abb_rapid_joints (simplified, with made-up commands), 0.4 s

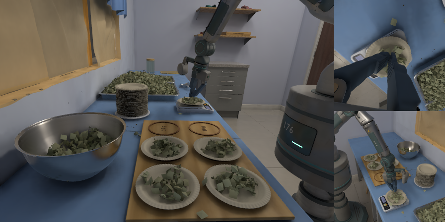R joints 49 46 105 3 17 84, 423 -440 91, 15 -15 -98, 69 -69 21, 2. Torso joints 221. Base. Camera 617 531 342, -6 -94 -33, -100 5 3
MoveAbsJ [48.6,45.5,105.0,2.9,17.3,83.8], v10, fine, tool0;
g_MoveTo 2.1;
Set_torso [220.9];
Set_base [0.0,0.0,0.0];

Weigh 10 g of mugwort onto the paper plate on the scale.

MoveAbsJ [49.4,48.2,103.8,-0.4,16.2,90.6], v80, fine, tool0;
g_MoveTo 21.3;
